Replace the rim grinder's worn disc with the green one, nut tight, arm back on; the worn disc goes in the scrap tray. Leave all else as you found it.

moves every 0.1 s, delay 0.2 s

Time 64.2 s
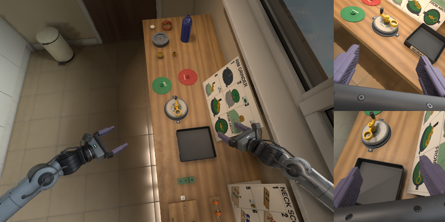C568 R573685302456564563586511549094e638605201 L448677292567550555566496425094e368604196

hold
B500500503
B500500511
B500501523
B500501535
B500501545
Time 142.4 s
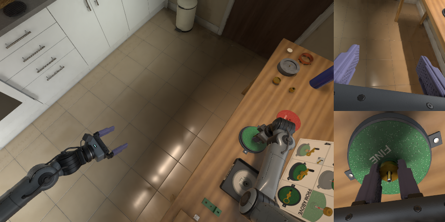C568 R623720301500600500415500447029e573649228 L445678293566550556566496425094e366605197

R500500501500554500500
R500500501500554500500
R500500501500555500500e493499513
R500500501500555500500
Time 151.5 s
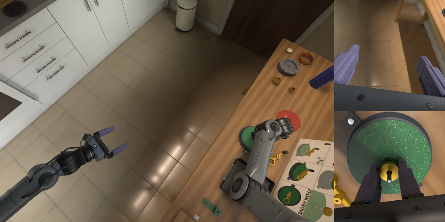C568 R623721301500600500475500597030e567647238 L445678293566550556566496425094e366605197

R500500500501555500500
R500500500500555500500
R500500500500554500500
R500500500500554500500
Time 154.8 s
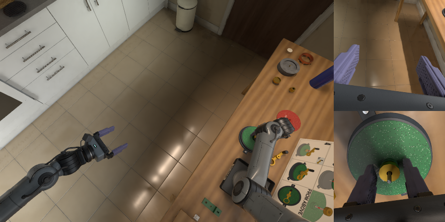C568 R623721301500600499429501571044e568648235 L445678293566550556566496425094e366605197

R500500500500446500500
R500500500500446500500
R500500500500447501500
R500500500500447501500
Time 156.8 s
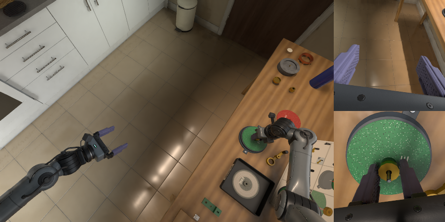C568 R623721301500600500600500495031e598642227 L445678293566550556566496425094e366605197

hold
hold
R500500501500523500500e484506501
R500500501500545500500
R500500501500553500500
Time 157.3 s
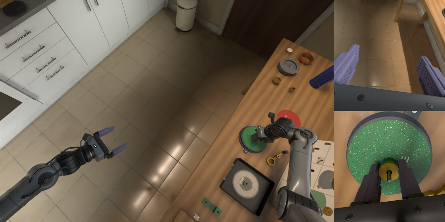C568 R623721301500600500600500495031e598642228 L445678293566550556566496425094e366605197

R500500501500554500500
R500500501500554500500e473508499
R501500501500554500500
R501500501500554500500
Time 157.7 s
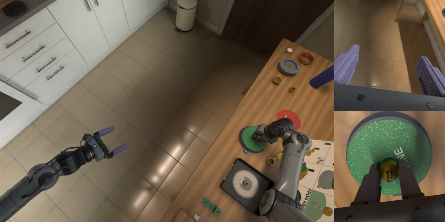C568 R623721301500600500571500429031e587646227 L445678293566550556566496425094e366605197

R501500500500552500500
R501500500500539500500
R501500500500525500500
R501500500500519500500
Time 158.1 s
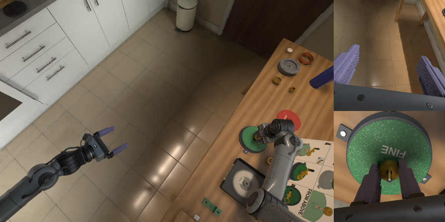C568 R623721301500600500498500400031e578648227 L445678293566550556566496425094e366605197

R501500500500518500500
R501500500500518500500
R501500500500518500500
R501500499500518500500
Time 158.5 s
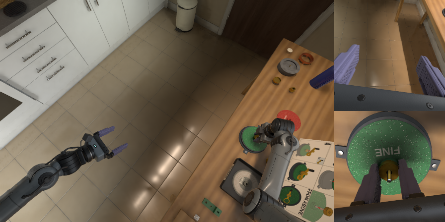C568 R623721301500600500465500406031e576648227 L445678293566550556566496425094e366605197

R501500499500518500500
R501500499500517500500
R501500499500517500500
R501500499500518500500
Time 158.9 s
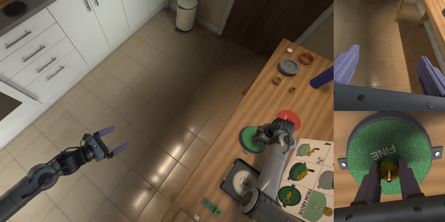C568 R623721301500600500441500419031e574648227 L445678293566550556566496425094e366605197

R501500499500518500500
R501500499500517500500
R500500499500517500500
R500500499500518500500
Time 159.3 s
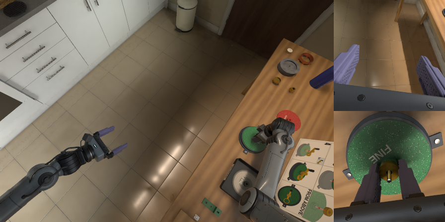C568 R623721301500600500421500438031e573649228 L445678293566550556566496425094e366605197

R500500499500518500500
R500500499500517500500
R500500499500520500500
R500500499500533499500
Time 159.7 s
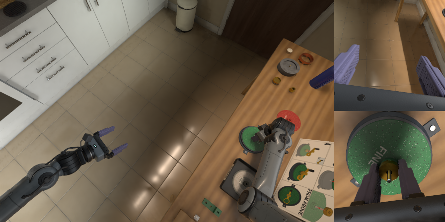C568 R623721301500600500408500462031e571649229 L445678293566550556566496425094e366605197

R500500499500546499500
R500500499500552500500
R500500499500553500500
R500500499500553500500e493498515
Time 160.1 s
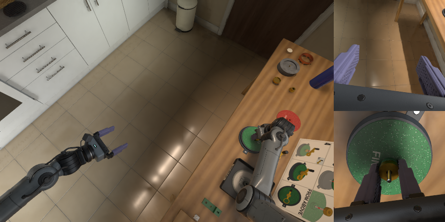C568 R623721301500600500401500510031e570649230 L445678293566550556566496425094e366605197

R499500499500551500500
R499500499500538500500
R499500499500524500500
R499500499500518500500
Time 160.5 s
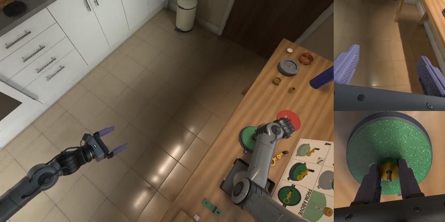C568 R623721301500600500438500579031e567648236 L445678293566550556566496425094e366605197

R499500499500517500500
R499500500500517500500
R499500500500520500500
R499500500500532500500
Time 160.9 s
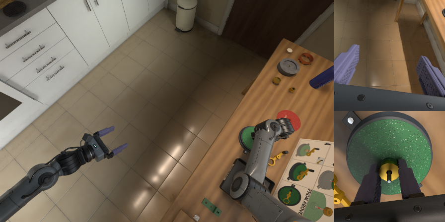C568 R623721301500600500467500595031e566647239 L445678293566550556566496425094e366605197

R499500500500545500500
R499500500500552500500
R499500500501550500500
R499500500501534500500
